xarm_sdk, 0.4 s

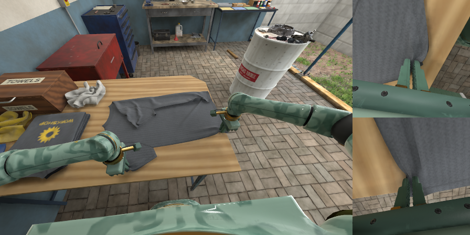R 461 -287 814, 1 2 -100, 100 7 1, 7. L 313 205 814, -1 1 -100, -100 -7 1, 7. Base. Head -5 52. Camera 141 -7 1361, 61 -5 -79, -9 -100 0
right.set_servo_cartesian([460.9, -287.1, 814.3, 179.3, -1.2, 93.8])
right.set_gripper_position(56)
left.set_servo_cartesian([313.1, 204.5, 814.4, 179.6, 0.4, -85.8])
left.set_gripper_position(54)
base.move(0.0, 0.0, 0.0)
head.move(-5.1, 52.1)

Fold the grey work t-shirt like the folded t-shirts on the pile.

right.set_servo_cartesian([464.9, -287.2, 810.9, 179.2, -1.1, 93.8])
right.set_gripper_position(18)
left.set_servo_cartesian([319.3, 205.1, 812.1, 179.6, 0.5, -85.7])
left.set_gripper_position(15)
base.move(0.2, 0.1, 0.0)
